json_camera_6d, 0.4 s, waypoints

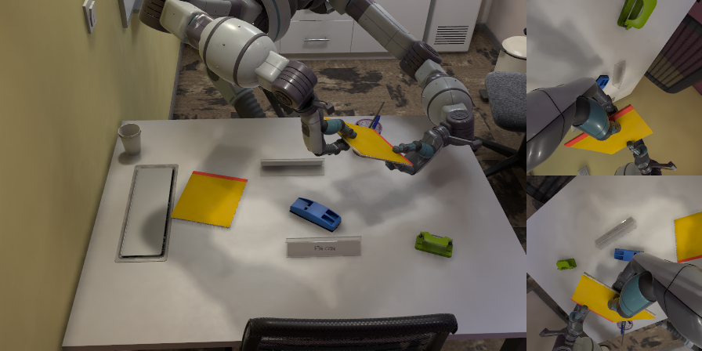R 219 -93 1415, 82 3 58, -36 81 46, 0, tips 21 46 153, 28 65 154, 7 65 154. L 361 -60 1495, -77 -12 -62, 45 -80 -40, 0, tips 22 -48 153, 30 -67 154, 6 -68 155. Camera 1148, 0 -75 -66
{"right": {"position": [0.219, -0.093, 1.415], "rotation": [0.453, 0.584, -0.674, -0.359, 0.811, 0.462], "gripper": 0.000, "thumb": [0.021, 0.046, 0.153], "index": [0.028, 0.065, 0.154], "middle": [0.007, 0.065, 0.154]}, "left": {"position": [0.361, -0.060, 1.495], "rotation": [0.452, 0.588, -0.671, 0.446, -0.800, -0.400], "gripper": 0.000, "thumb": [0.022, -0.048, 0.153], "index": [0.030, -0.067, 0.154], "middle": [0.006, -0.068, 0.155]}}

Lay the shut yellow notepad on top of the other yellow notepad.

{"right": {"position": [0.219, -0.094, 1.415], "rotation": [0.454, 0.584, -0.674, -0.357, 0.812, 0.463], "gripper": 0.000, "thumb": [0.025, 0.072, 0.142], "index": [0.029, 0.047, 0.147], "middle": [0.007, 0.057, 0.150]}, "left": {"position": [0.361, -0.060, 1.495], "rotation": [0.452, 0.588, -0.671, 0.447, -0.800, -0.400], "gripper": 0.004, "thumb": [0.022, -0.046, 0.153], "index": [0.030, -0.069, 0.154], "middle": [0.006, -0.070, 0.154]}}
